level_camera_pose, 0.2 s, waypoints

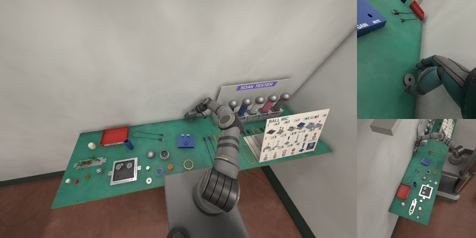R 99 752 608, 0 100 3, -99 0 17, 44, tips 13 11 105, 20 68 106, 6 68 105. Base. Camera 1557, 0 78 63, 100 0 0
R525688402500600503401500517044t500500500i500500500m500500500 B500500500

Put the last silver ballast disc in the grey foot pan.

R524691402500600503401500517044
